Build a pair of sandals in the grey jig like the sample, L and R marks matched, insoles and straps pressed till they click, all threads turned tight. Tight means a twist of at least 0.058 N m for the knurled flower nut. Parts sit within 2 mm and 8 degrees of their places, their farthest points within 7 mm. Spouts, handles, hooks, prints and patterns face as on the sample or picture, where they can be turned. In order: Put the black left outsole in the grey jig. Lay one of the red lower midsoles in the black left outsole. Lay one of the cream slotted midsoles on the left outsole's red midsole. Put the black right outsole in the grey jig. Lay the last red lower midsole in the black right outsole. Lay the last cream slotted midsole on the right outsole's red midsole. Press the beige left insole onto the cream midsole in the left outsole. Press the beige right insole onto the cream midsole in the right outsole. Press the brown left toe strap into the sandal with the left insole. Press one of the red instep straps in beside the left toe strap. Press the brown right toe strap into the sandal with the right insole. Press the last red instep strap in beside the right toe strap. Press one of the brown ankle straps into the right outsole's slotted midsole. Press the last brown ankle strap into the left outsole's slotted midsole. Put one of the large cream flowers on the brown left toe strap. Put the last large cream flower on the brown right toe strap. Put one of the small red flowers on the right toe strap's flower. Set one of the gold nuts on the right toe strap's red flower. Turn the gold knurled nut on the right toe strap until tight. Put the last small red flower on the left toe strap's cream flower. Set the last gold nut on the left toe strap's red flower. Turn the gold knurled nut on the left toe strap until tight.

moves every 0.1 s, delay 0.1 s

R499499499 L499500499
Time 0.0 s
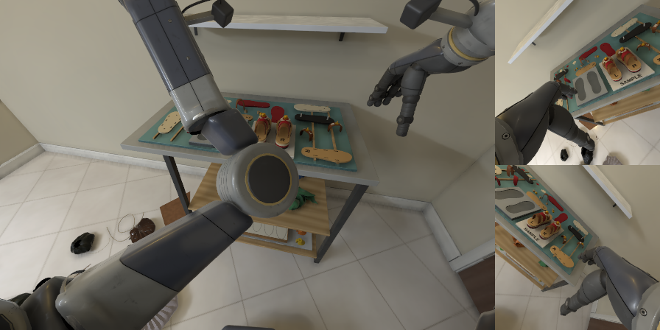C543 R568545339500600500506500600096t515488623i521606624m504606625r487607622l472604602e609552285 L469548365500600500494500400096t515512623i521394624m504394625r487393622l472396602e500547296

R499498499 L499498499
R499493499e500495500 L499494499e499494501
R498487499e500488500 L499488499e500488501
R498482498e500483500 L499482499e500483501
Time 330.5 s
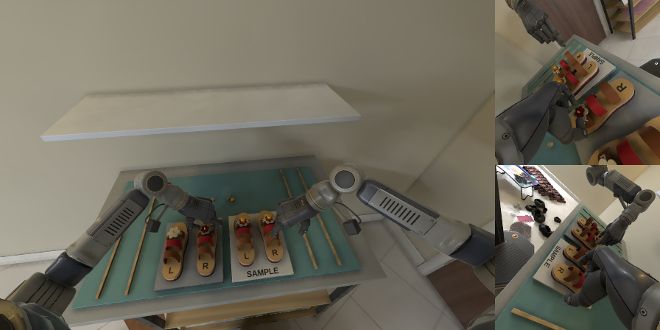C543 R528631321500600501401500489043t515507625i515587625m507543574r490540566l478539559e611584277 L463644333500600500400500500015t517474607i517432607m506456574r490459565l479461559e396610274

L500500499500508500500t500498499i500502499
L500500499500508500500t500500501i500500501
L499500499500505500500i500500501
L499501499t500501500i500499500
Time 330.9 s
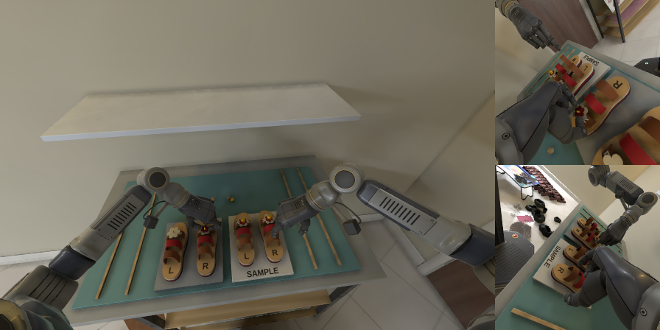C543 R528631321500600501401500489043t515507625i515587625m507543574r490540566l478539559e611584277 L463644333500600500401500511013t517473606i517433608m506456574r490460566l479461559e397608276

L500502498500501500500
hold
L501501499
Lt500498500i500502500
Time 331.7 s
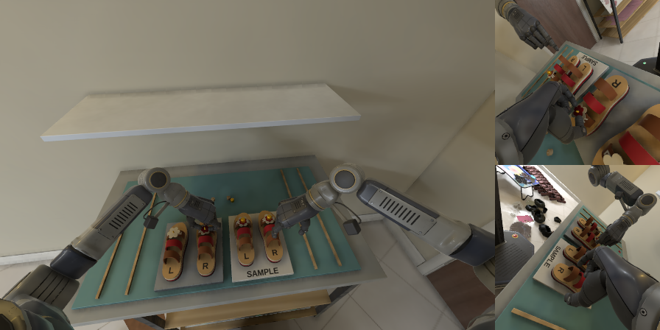C543 R528631321500600501401500489043t515507625i515587625m507543574r490540566l478539559e611584277 L463645332500600500401500513010t517471607i517435608m506456574r490460566l479461559e397608277

Lt501498498i501504498m500500497r500499498l500499498
Li501503498r500500497l501500497
Lt501496499i501504499m500500497r500500497l501500497
Lt500496499m500500497r500500497l500500498
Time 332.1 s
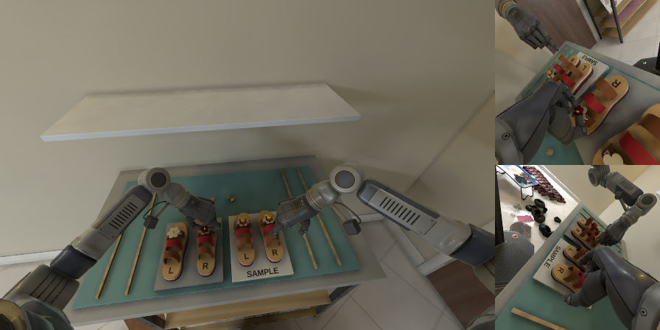C543 R528631321500600500401500489043t515507625i515587625m507543574r490540566l478539559e611584277 L463645332500600500401500513011t518471606i518435608m506456571r490460563l479461557e397608277

Lm500500497r500500497l500500498
Lm500500497r500500497l500500498
hold
L500499499m500500497r500499498l500499498
L500498499
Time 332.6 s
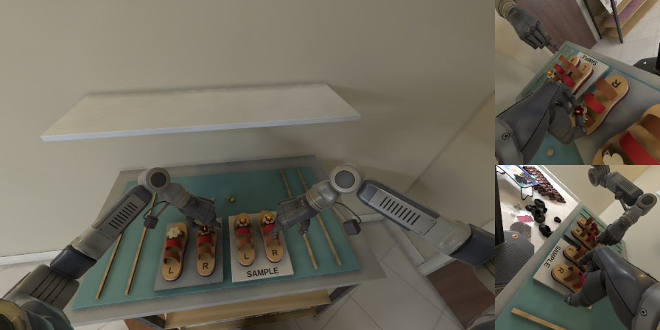C543 R528631321500600501401500489043t515507625i515587625m507543574r490540566l478539559e611584277 L463645332500600500401500513010t518471607i518436608m506456567r490460560l479461554e397608277

hold
L500497499m500499499r499499499l500499499
L499498499500495500500
L499499499500489500500
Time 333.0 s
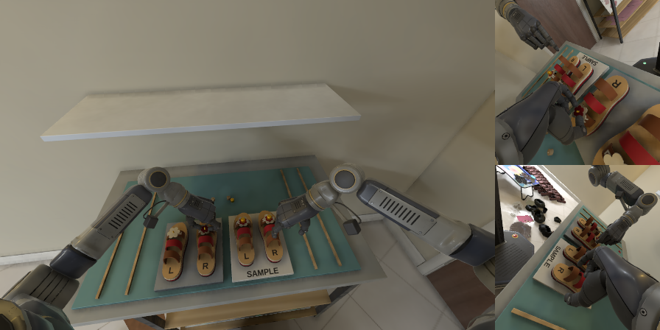C543 R528631321500600501401500489043t515507625i515587625m507543574r490540566l478539559e611584277 L463645332500600500401500513011t518471607i518436608m506456565r490459558l479459553e397608277

L500499499501486500500
L500499499501485500500
L500499499500483500500e499506486
L500499499500482500500
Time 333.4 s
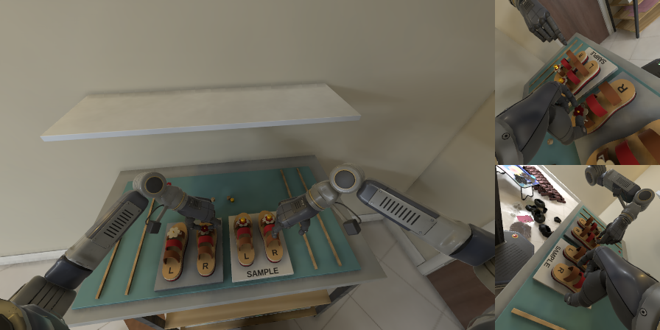C543 R528631321500600501401500489043t515507625i515587625m507543574r490540566l478539559e611584277 L463644333500600500400500494011t518471607i518436608m506455564r490458558l478459552e397611272

L500499499500488500500
hold
L500500499
hold
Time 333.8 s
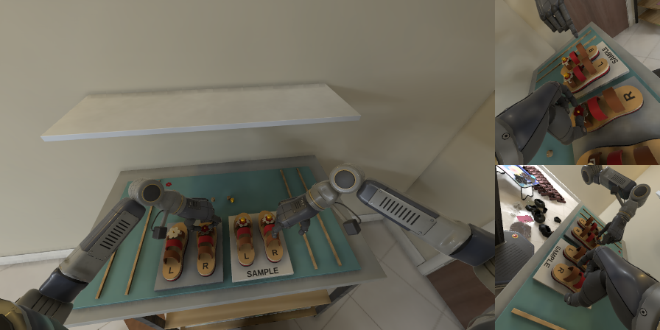C543 R528631321500600501401500489043t515507625i515587625m507543574r490540566l478539559e611584277 L463644333500600500403500476011t518471607i518436608m506455564r490459558l478459552e397613267

hold
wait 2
L499500499500493500500
L499500499500488500500
L500500499500492500500
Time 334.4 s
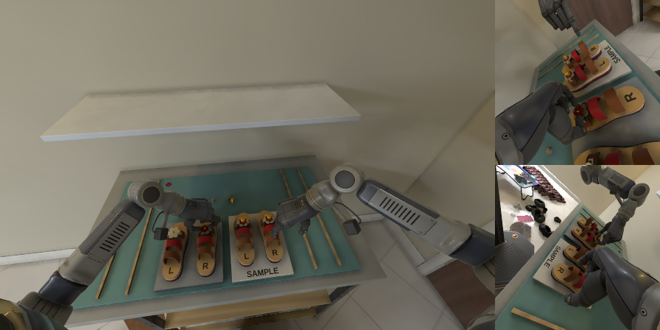C543 R528631321500600500401500489043t515507625i515587625m507543574r490540566l478539559e611584276 L463644333500600500405500470011t518471607i518436608m506455564r490458558l478459552e397614266

L500501499500497500500
hold
L500501499t500497499i500503499r500499500
Lt500499500i500501500r500499500
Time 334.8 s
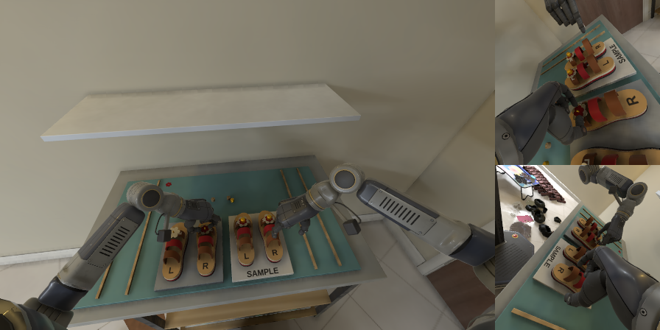C543 R528631321500600501401500489043t515507625i515587625m507543574r490540566l478539559e611584277 L463645333500600500406500465011t518471607i518436608m506455564r490458558l478459552e398615264

Lt500501500i500499500r500501500
Lt500502500i500498500r500501500
Lt500504500i500496500
Li499496500m500501504r500500502l500501502
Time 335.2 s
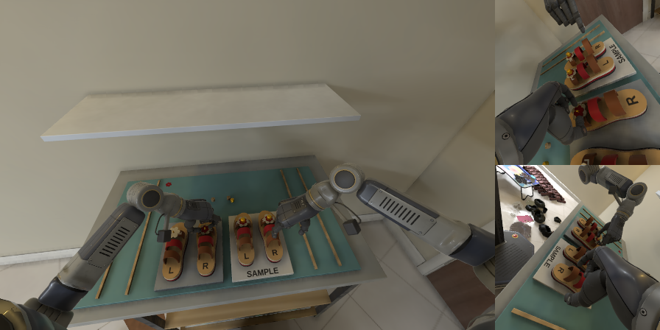C543 R528631321500600501401500489043t515507625i515587625m507543574r490540566l478539559e611584277 L463645333500600500406500465013t518473607i518434608m506455564r490459558l478459552e398615264

hold
hold
Li500499500r500500502l501500501
Lr500500501
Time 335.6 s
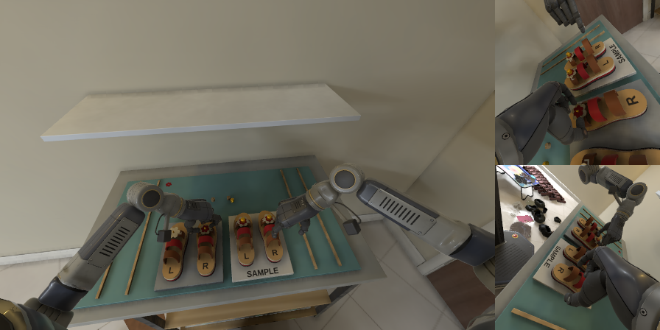C543 R528631321500600501401500489043t515507625i515587625m507543574r490540566l478539559e611584277 L463645333500600500406500465017t518475607i517431608m506456568r490459560l478460554e398615264

hold
hold
hold
hold
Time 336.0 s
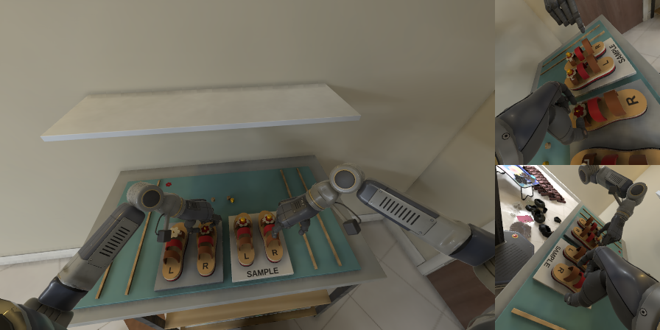C543 R528631321500600501401500489043t515507625i515587625m507543574r490540566l478539559e611584277 L463645333500600500406500465017t518476607i517431608m506456568r490459561l479460555e398615264

hold
L500499499500501500500t499498499i500502499m500500506r500501505l500501505
L501499500501502500500m500500504r500501504l500501504
Lt500498499m500500502r500500502l500500502
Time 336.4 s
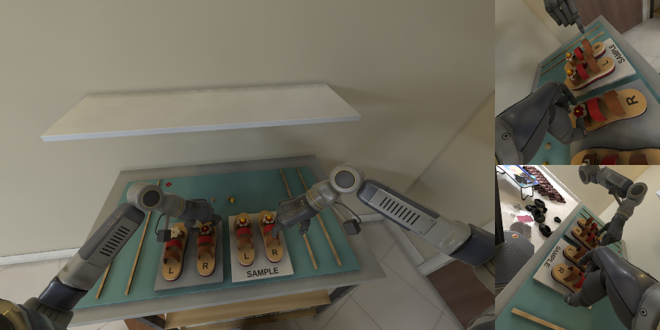C543 R528631321500600501401500489043t515507625i515587625m507543574r490540566l478539559e611584277 L463645333500600500406500466016t517475606i517432607m506457572r490460563l479461557e398615264

L500500499m500500498r500499499l501500499
Li500501500m500500502r500500501l501500501
Lm500500501r500500501l501500500
Lt500500501i500500501m500500503r500500502l500500502
Lt500496501i500504501m500500501l500500501
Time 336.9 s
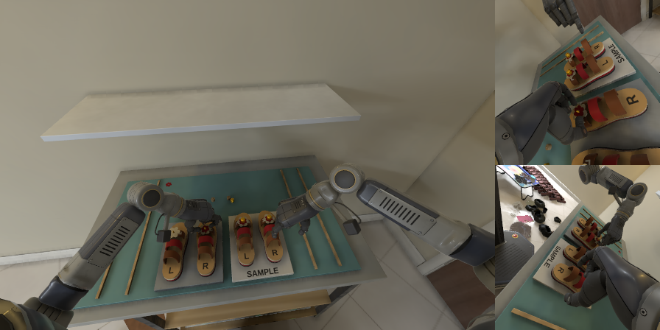C543 R528631321500600501401500489043t515507625i515587625m507543574r490540566l478539559e611584277 L463645333500600501406500467013t517473606i517433607m506457573r490460565l479461559e398615265

hold
Lt500496500i501505500
Lt500501499i500501499
Lt500500499i500502499m500500499r500500499l500500499
